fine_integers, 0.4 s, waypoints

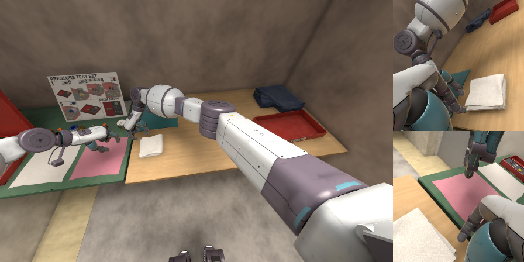R 693 270 55, -3 -14 -99, -43 90 -11, 28, tips 21 24 153, 22 92 154, 9 54 93. L 577 369 141, 21 -11 -97, -62 76 -21, 25, tips 21 -27 153, 22 -90 155, 9 -54 93. Base. Camera 154 -8 699, 64 -7 -77, -12 -99 0
69271,26991,5539,6744,-30001,1995,2835,2129,2435,15312,2205,9199,15435,864,5420,9285,57653,36868,14137,-10068,27961,-2536,2500,2149,-2661,15323,2228,-8976,15455,873,-5427,9285,0,0,0

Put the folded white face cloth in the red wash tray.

67253,25057,6522,3811,-30314,856,3811,2138,1737,15312,2121,9776,15488,885,5438,9235,57643,36820,14131,-10072,27961,-2524,2510,2136,-2666,15326,2203,-9006,15438,870,-5440,9243,9,3,0
